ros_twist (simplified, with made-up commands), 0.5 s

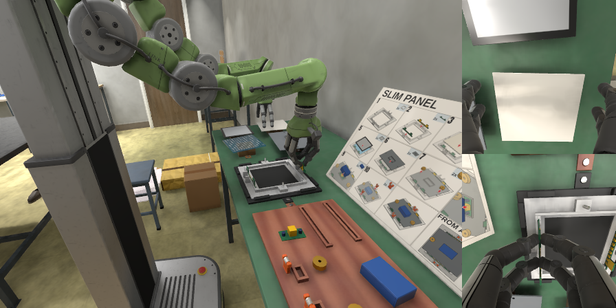R 539 -24 68, -1 11 -99, -100 -10 -1, 0, tips 18 -5 146, 18 8 146, -18 4 145, -18 -5 145. L 521 446 52, 0 0 -100, 0 100 0, 126, tips 18 85 140, 18 -84 140, -18 -84 140, -18 84 140. Base. Camera 303 -667 411, 3 91 -42, 99 -7 -8

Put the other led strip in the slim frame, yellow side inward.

right_twist: {linear: {x: -0.001, y: 0.019, z: -0.038}, angular: {x: 0.00, y: 0.00, z: 0.02}}
right_gripper: {position: 0.000}
right_thumb: {thumb_x: 0.000, thumb_y: 0.000, thumb_z: 0.000}
right_index: {index_x: 0.000, index_y: 0.000, index_z: 0.000}
right_middle: {middle_x: 0.000, middle_y: 0.000, middle_z: 0.000}
right_ring: {ring_x: 0.000, ring_y: 0.000, ring_z: 0.000}
left_twist: {linear: {x: 0.000, y: 0.000, z: 0.000}, angular: {x: 0.00, y: 0.00, z: 0.00}}
left_gripper: {position: 0.126}
left_thumb: {thumb_x: 0.000, thumb_y: 0.000, thumb_z: 0.000}
left_index: {index_x: 0.000, index_y: 0.000, index_z: 0.000}
left_middle: {middle_x: 0.000, middle_y: 0.000, middle_z: 0.000}
left_ring: {ring_x: 0.000, ring_y: 0.000, ring_z: 0.000}
cmd_vel: {linear: {x: 0.000, y: 0.000}, angular: {z: 0.000}}
